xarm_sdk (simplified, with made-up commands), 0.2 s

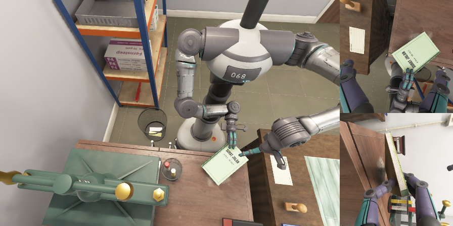R 301 27 45, 99 -3 -14, 14 -1 99, 3, tips 0 -5 93, 8 9 97, -8 9 97. L 356 85 152, 12 2 -99, 12 -99 -1, 83, tips 0 66 85, 8 -65 86, -8 -65 87. Camera 504 -200 700, -46 -6 -89, -10 99 -1
right.set_servo_cartesian([301.3, 27.4, 44.6, 98.3, -0.1, 88.1])
right.set_gripper_position(31)
right.move_thumb(0.0, -5.1, 93.2)
right.move_index(7.6, 9.3, 97.3)
right.move_middle(-7.6, 9.2, 97.1)
left.set_servo_cartesian([355.9, 85.1, 151.9, -179.5, -7.1, 6.6])
left.set_gripper_position(850)
left.move_thumb(0.0, 65.7, 85.5)
left.move_index(7.6, -65.2, 86.4)
left.move_middle(-7.6, -64.7, 86.7)

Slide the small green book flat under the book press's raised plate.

right.set_servo_cartesian([301.1, 26.5, 55.4, 97.8, 0.1, 88.1])
right.set_gripper_position(0)
right.move_thumb(0.0, 18.1, 75.8)
right.move_index(7.6, -17.2, 80.0)
right.move_middle(-7.6, -16.4, 80.6)
left.set_servo_cartesian([356.2, 85.1, 162.5, -179.5, -7.1, 6.6])
left.move_thumb(0.0, 65.4, 85.9)
left.move_index(7.6, -65.2, 86.6)
left.move_middle(-7.6, -65.3, 86.2)
